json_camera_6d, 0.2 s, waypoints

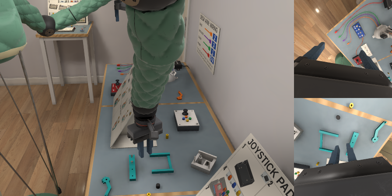R -6 188 905, 0 87 49, -85 26 -46, 22. L -149 -486 1645, 0 86 50, 70 36 -62, 110. Base. Camera 1503, 0 -87 -49
{"right": {"position": [-0.006, 0.188, 0.905], "rotation": [0.532, 0.417, -0.737, -0.847, 0.264, -0.461], "gripper": 0.022}, "left": {"position": [-0.149, -0.486, 1.645], "rotation": [0.712, -0.356, 0.606, 0.702, 0.356, -0.616], "gripper": 0.110}, "base": [0.000, 0.000, 0.000]}

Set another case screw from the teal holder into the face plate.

{"right": {"position": [-0.030, 0.182, 0.918], "rotation": [0.745, 0.331, -0.579, -0.667, 0.369, -0.647], "gripper": 0.022}, "left": {"position": [-0.149, -0.487, 1.644], "rotation": [0.712, -0.355, 0.606, 0.702, 0.361, -0.613], "gripper": 0.110}, "base": [0.000, 0.000, -0.001]}
